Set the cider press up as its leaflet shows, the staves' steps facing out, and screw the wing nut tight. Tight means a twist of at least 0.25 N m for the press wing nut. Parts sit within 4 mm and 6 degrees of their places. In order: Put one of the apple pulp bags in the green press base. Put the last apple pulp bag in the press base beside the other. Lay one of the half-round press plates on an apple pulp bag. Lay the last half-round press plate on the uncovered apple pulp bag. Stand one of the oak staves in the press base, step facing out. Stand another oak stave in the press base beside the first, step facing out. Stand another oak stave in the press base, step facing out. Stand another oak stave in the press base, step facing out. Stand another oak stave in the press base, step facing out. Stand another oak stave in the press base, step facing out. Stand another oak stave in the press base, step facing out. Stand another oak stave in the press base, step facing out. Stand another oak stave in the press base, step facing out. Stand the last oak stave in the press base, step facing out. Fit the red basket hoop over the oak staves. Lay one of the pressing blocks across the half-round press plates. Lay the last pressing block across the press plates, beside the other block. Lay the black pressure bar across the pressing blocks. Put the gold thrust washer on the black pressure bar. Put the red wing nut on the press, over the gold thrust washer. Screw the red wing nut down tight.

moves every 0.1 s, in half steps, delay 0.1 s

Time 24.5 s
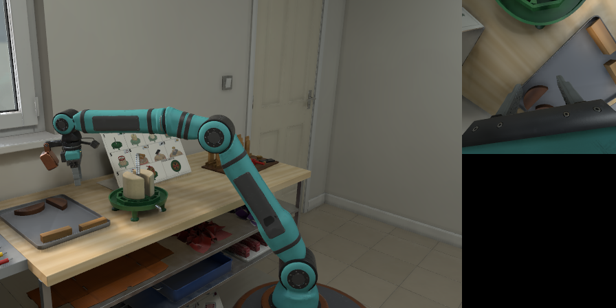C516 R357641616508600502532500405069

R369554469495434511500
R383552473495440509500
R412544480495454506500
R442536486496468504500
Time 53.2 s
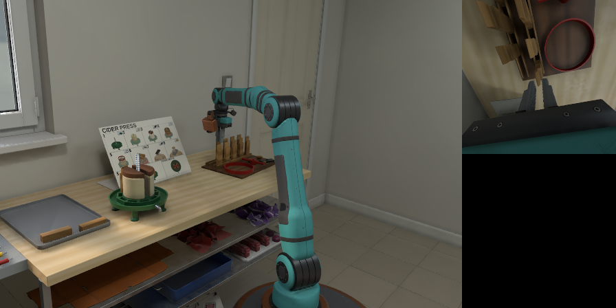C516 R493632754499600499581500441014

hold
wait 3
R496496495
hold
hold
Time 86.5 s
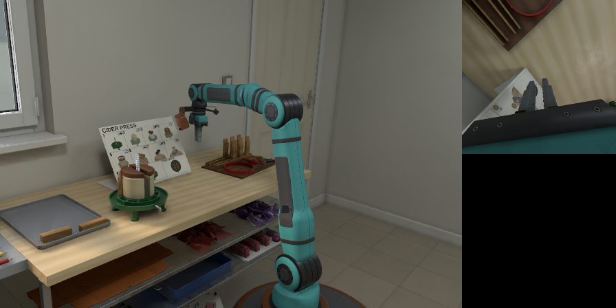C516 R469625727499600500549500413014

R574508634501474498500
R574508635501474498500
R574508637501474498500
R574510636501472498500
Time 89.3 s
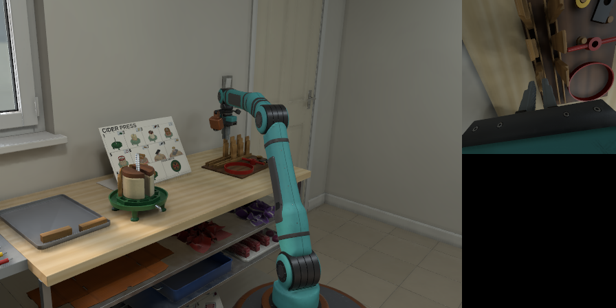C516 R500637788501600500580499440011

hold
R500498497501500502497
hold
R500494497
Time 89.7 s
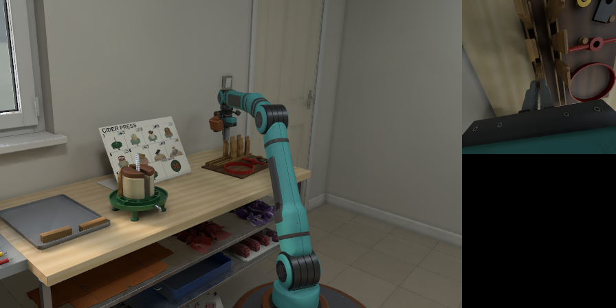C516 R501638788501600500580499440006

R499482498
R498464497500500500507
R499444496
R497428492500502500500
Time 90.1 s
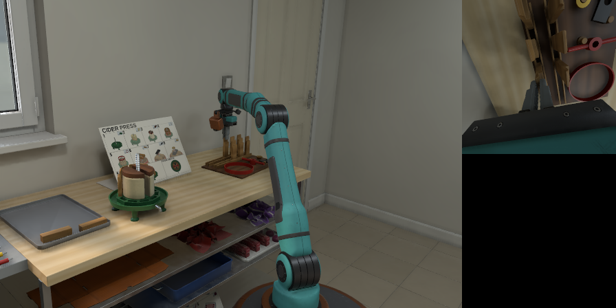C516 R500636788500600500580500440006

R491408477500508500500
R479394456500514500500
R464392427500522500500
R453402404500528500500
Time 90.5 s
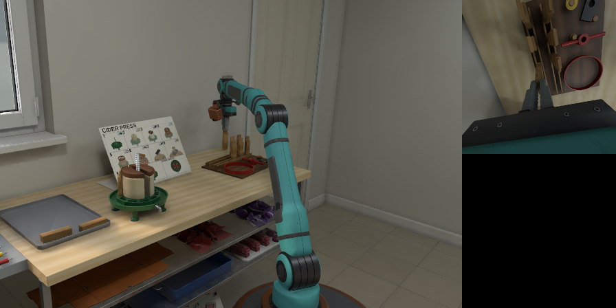C516 R499621785500600500578500437006

R444418387500534500500
R439434379500538500500
R437448374500540500500
R436456370500540500500
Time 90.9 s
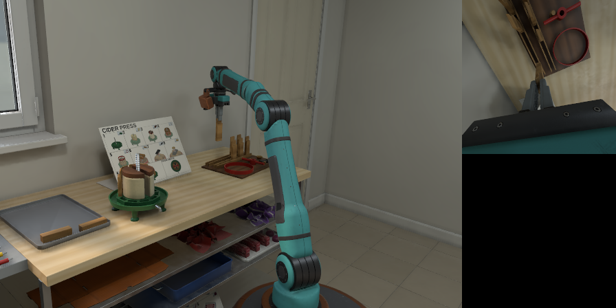C516 R489606766500600500563500423006

R436462369499542502500
R434464367499542502500
R434466368499542502500
R434466368499540502500
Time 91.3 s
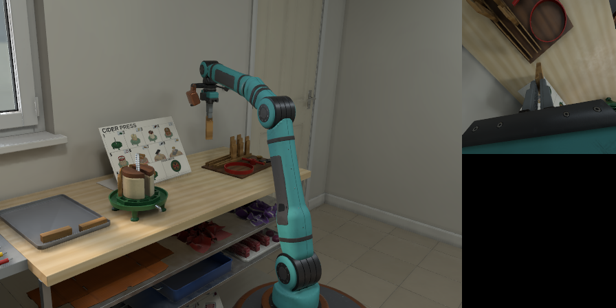C516 R478599742500600500541500409006

R436466368497540501500
R435466368498542501500
R433466368500542500500
R433466368500542500500
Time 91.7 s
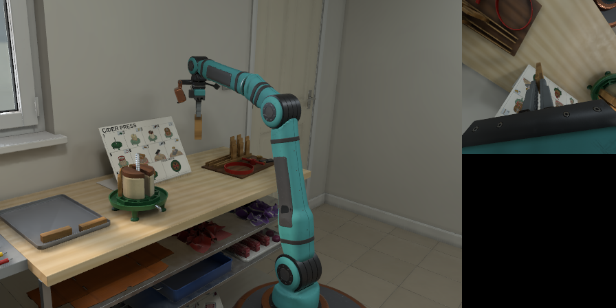C516 R465593718500600499515499401006

R435466368500540502500
R436466369498542502500
R436466369498542502500
R435466369498542502500
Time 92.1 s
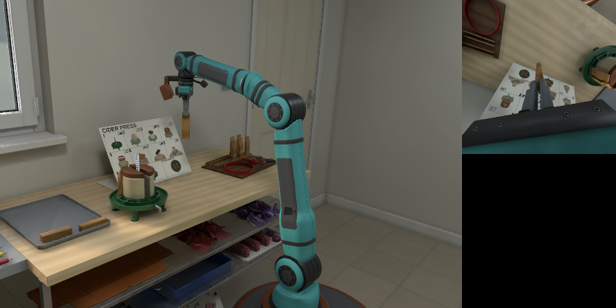C516 R453587695500600500489500401006

R433466370498540500500
R435466368498540500500
R435468370498540501500
R435470369499538503500
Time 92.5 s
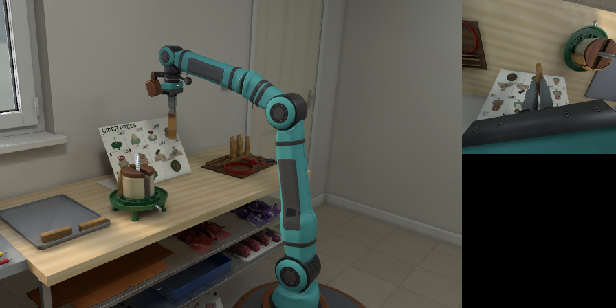C516 R441581671500600500463500407006

R436472369499536503500
R434476368498532501500
R433482367498528501500
R432488369498524501500
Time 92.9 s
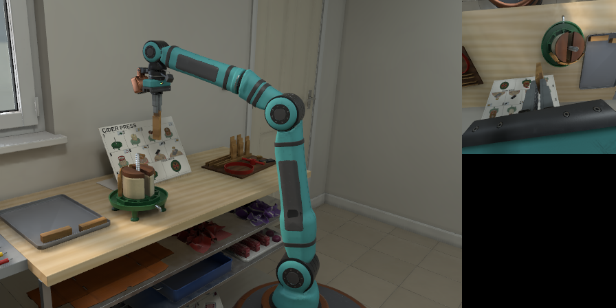C516 R429576647499600500442499418006

R434500369498518501500
R434510370498512501500
R435530381499508501500
R439548398499508501500
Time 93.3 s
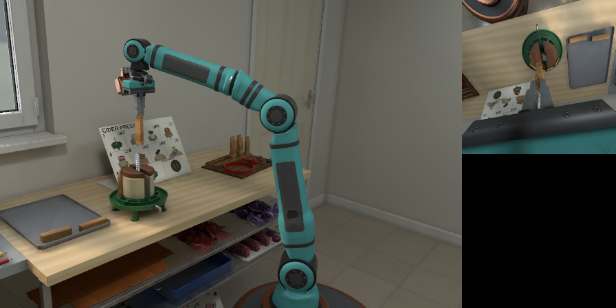C516 R417576623499600500432499426006

R453572426499506501500
R467586451499504501500
R480590474
R490582487
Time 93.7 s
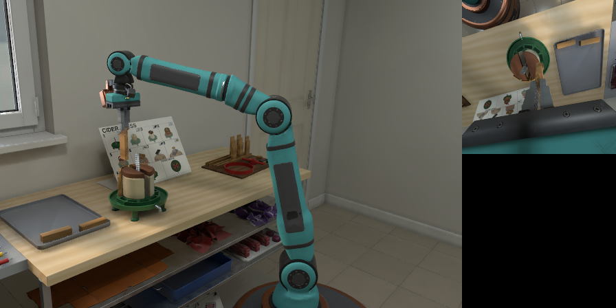C516 R407588607499600500430499429006

R497574494
R499570496500498500500
R500568497
R501566499500498500500
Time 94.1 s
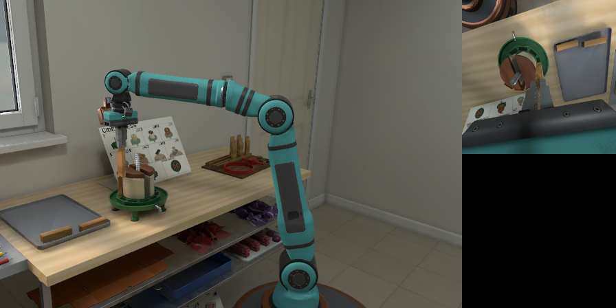C516 R405603606499600499429499429006

R503566500500498500500
R504564501500496500500
R504556501
R506544500
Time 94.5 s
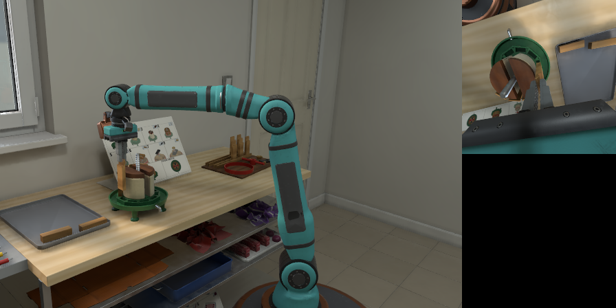C516 R405616605499600499431499428006

R504524499
hold
hold
hold
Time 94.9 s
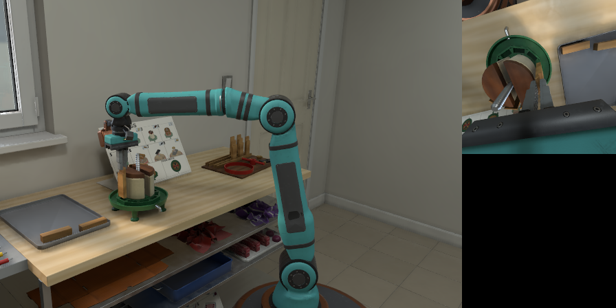C516 R405622605499600499431499427006

hold
hold
R504496502
R506496503
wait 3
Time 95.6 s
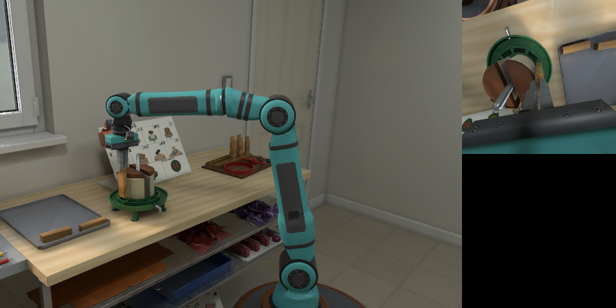C516 R406622606499600499431499427006

R504502502
R504508502
R504510502
R501510501
R501508501
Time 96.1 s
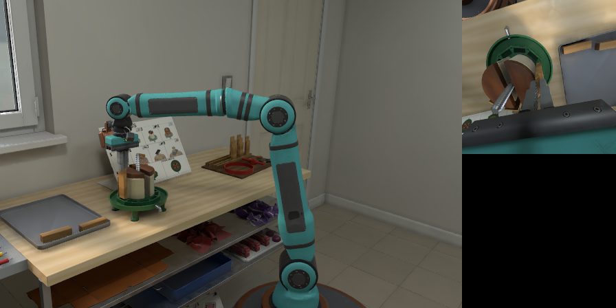C516 R406624606500600499431499427006

R503508500
hold
hold
hold
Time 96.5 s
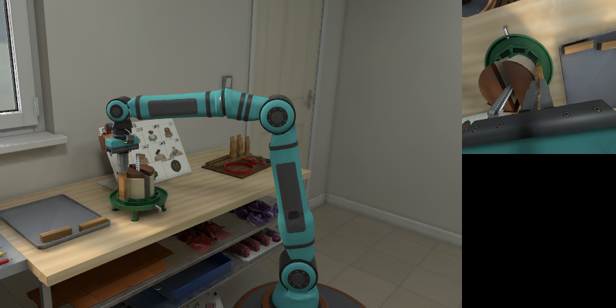C516 R406626606499600499431499427006

R503498500500500500510
R503498500500500500508
hold
hold
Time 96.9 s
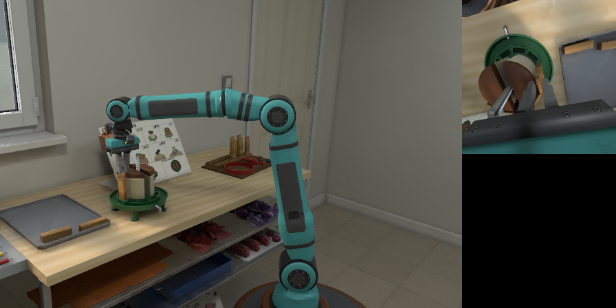C516 R406626606499600500431499427015

R503494500
R503480500
R503462500
R506434506
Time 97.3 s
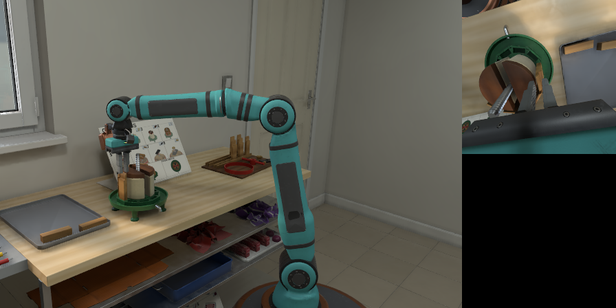C516 R406625606500600499431499427014

R511412514500502500500
R524394537499508501500
R541392563500516500500
R560412593500522500500
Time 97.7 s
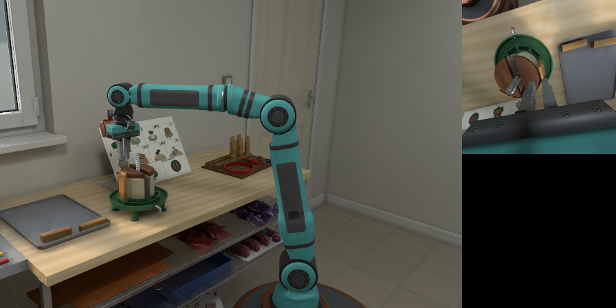C516 R407611609499600499430499429014

R571442610500526500500
R581474623500530500500
R584496628501532498500
R582512631503532500500
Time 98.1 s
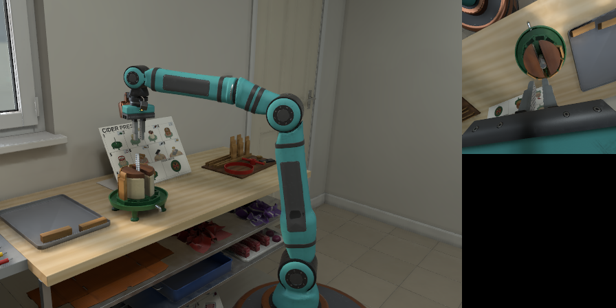C516 R419599628499600499420498440014

R582520629503530499500
R584526629503530499500
R583526630501532498500
R583526630501532498500
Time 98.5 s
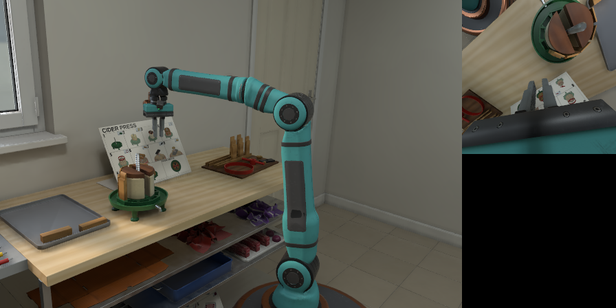C516 R433602651499600499410498457014

R583526629503532499500
R582528628503530499500
R582526631502530499500
R581528631502532499500
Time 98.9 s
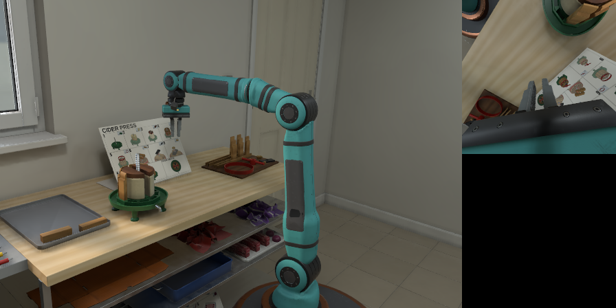C516 R448607675499600499403499476014

R583528630502532498500
R583526629502532498500
R581526628502530500500
R581528629502530500500
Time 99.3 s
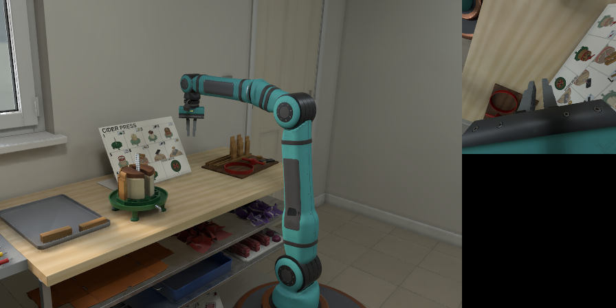C516 R463612699499600500400499496014

R581528629502530498500
R581526630502532498500
R580528628502532498500
R581528629502532500500
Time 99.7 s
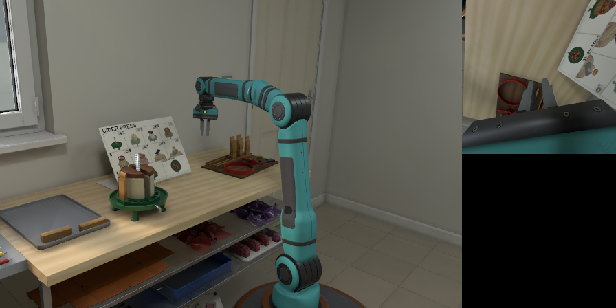C516 R477617722499600500401499516014

R580528628502530500500
R581528627499530498500
R580528628501532497500
R581530628501532497500
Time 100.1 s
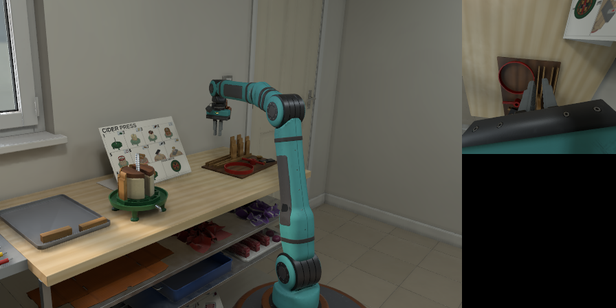C516 R492622746499600500406499534014

R578532626502530499500
R573534616502528499500
R562534601502524499500
R546530572502518499500
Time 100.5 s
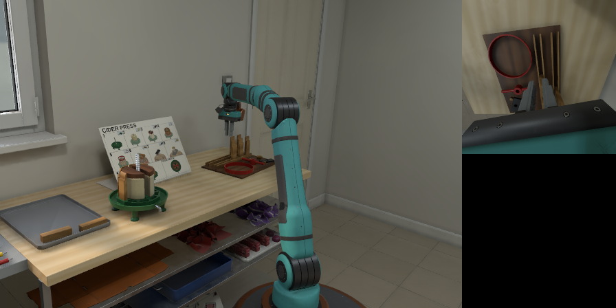C516 R506627769499600500415500552014

R530526545502512499500
R514514520
R505506506
hold
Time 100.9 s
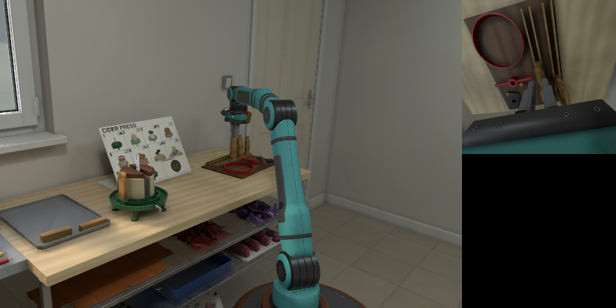C516 R513632779500600500420500559014

hold
R499496498500500500500
hold
hold
